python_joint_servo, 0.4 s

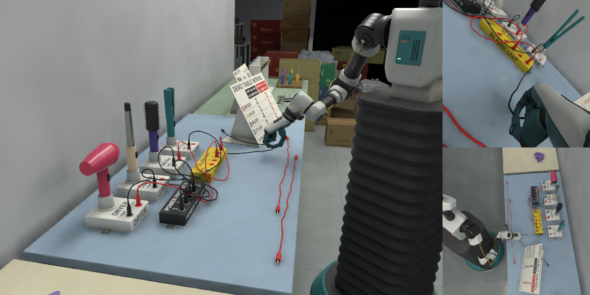R joints -33 33 121 -7 -67 65, 278 -402 839, -2 -2 -100, 76 -65 0, 0, tips 17 39 107, 19 51 108, 7 45 62, -10 43 56, -22 41 50. Torso joints 415. Base. Camera 1335 640 1379, -57 -75 -34, -80 60 0
arm.servo_j([-0.572, 0.575, 2.116, -0.125, -1.171, 1.135])
arm.gripper.move(0.000)
arm.move_thumb(0.017, 0.039, 0.107)
arm.move_index(0.019, 0.051, 0.108)
arm.move_middle(0.007, 0.045, 0.062)
arm.move_ring(-0.010, 0.043, 0.056)
arm.move_little(-0.022, 0.041, 0.050)
torso.move(0.415)
base.move(0.000, 0.000, 0.000)

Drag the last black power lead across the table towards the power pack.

arm.servo_j([-0.581, 0.508, 2.251, -0.170, -1.310, 1.044])
arm.move_thumb(0.019, 0.053, 0.099)
arm.move_index(0.022, 0.039, 0.100)
arm.move_little(-0.021, 0.042, 0.050)
